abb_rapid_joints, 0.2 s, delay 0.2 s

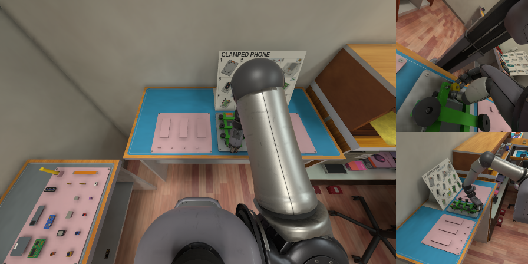R joints 121 -12 -17 97 31 -69 173, 378 -172 24, -1 -2 -100, -94 34 0, 14, tips 13 23 104, 20 52 105, 5 49 105, -8 37 47. Torso joints 830. Base. Head 0 59. Camera 119 -1 602, 51 0 -86, 0 -100 0
MoveAbsJ [121.0,-12.4,-16.5,96.8,30.7,-68.8,172.9], vmax, fine, tool0;
g_MoveTo 14.4;
Set_thumb [12.6,23.4,104.4];
Set_index [19.8,51.5,105.3];
Set_middle [5.3,49.2,105.0];
Set_ring [-8.4,36.6,47.0];
Set_torso [829.9];
Set_base [0.0,0.0,0.0];
Set_head [0.1,59.0];

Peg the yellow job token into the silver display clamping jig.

g_MoveTo 22.8;
Set_thumb [13.4,19.1,104.6];
Set_index [20.1,56.5,105.6];
Set_middle [5.3,54.0,105.3];
Set_ring [-8.4,36.7,47.1];
Set_base [0.0,-0.1,0.0];
